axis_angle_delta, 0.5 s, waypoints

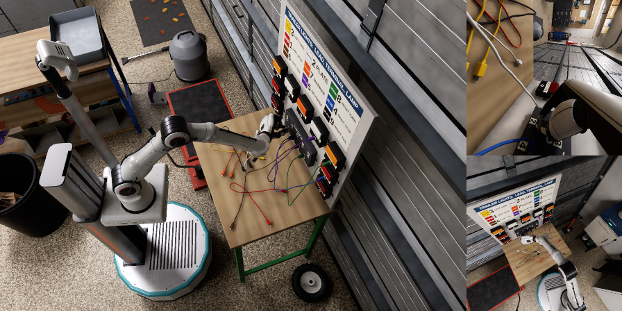R 789 326 145, 81 30 -51, -35 94 0, 0, tips 23 54 176, 24 82 179, 9 65 89, -15 62 79, -31 60 72. Base. Camera 557 -707 1564, -2 53 -85, 100 -5 -5

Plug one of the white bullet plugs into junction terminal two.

position: 1.2 0.4 0.0; rotation: 0.26 -0.84 -0.47 0.2; thumb: 0.2 2.4 -0.9; index: 0.3 -2.6 -1.0; middle: 0.0 0.0 0.0; ring: 0.0 0.0 0.0; little: 0.0 0.0 0.0
base: 0.0 0.0 0.0
